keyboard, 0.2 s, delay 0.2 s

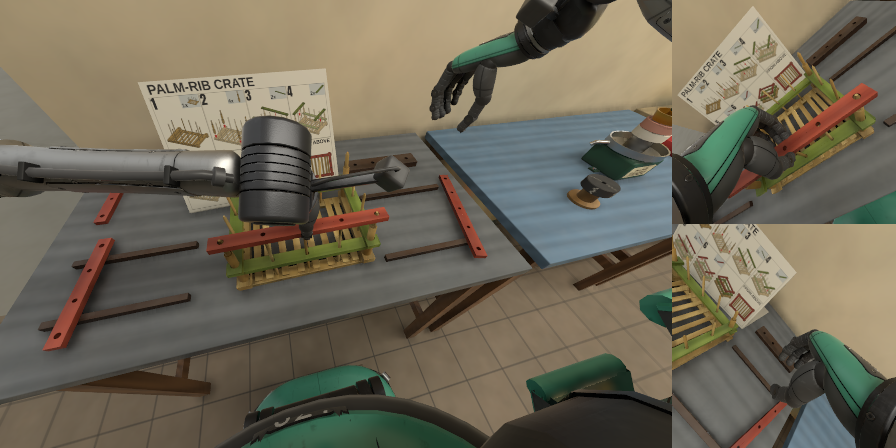R 222 199 419, 0 100 0, -55 0 84, 40, tips 14 19 124, 21 74 125, 4 74 125, -12 75 122, -28 77 109. L -43 303 235, 1 100 0, 18 0 -98, 20, tips 16 -31 123, 20 -67 125, 4 -66 125, -13 -66 122, -27 -65 110. Base. Head -14 44. Camera 465, 2 78 62, 100 -3 0

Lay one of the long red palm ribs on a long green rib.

L> f10 x15
